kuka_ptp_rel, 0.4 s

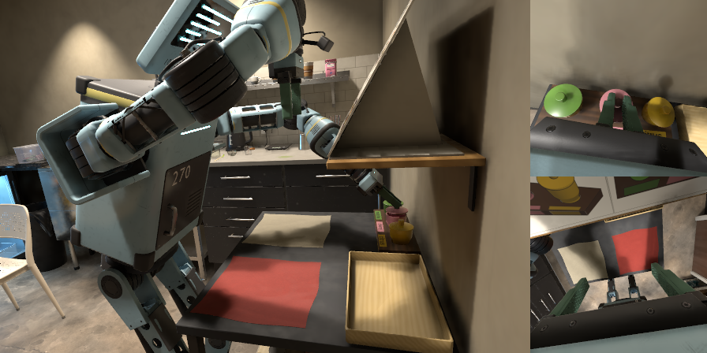R joints 127 19 -69 90 -71 115 -101, 426 -70 398, 0 0 -100, 0 -100 0, 110. L joints 113 29 -116 88 44 -46 83, 674 156 98, 72 -6 -69, -8 -100 1, 14. Torso joints 466. Base. Camera 565 -802 438, -28 93 -24, 96 26 -9

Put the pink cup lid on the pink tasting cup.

L: PTP_REL {A1 -0.93, A2 -0.43, A3 -0.79, A4 -0.60, A5 -1.46, A6 0.74, A7 1.42}
L: GRIP(7.2)
